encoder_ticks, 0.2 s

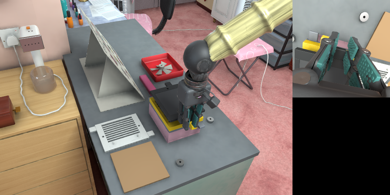R joints 149 21 31 118 -43 -51 71, 625 -108 127, 0 1 -100, 38 93 1, 21. Torso joints 506. Base. Camera 331 394 705, 52 -55 -65, -71 -70 2
3741,2287,2401,3389,1563,1468,2861,21,506,0,0,2048

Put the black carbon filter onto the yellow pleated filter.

3740,2286,2399,3390,1560,1473,2863,0,506,0,0,2048
